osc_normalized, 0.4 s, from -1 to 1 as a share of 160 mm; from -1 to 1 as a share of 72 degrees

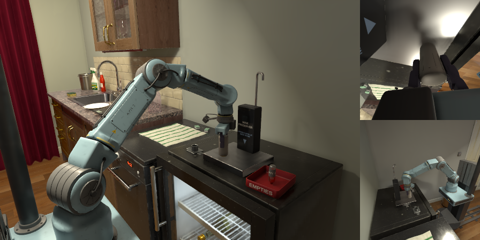R 672 58 87, 0 0 -100, -87 -50 0, 38. Base. Camera -49 -628 474, 56 78 -28, 80 -59 -4

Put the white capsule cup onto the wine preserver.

[-0.009, -0.090, 0.004, -0.002, -0.008, -0.639, 0.21, 0.000, 0.000, 0.000]
